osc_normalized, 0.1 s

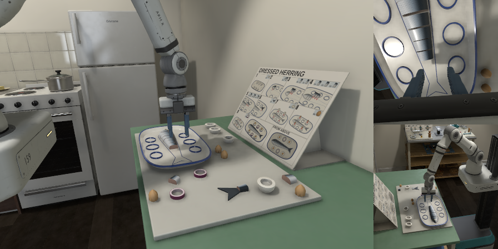R 527 194 81, 1 0 -100, 99 -14 1, 42. Camera 350 -506 327, 27 92 -29, 95 -29 -4

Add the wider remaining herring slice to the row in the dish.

[0.095, -0.125, 0.004, -0.002, -0.003, -0.164, 0.23]
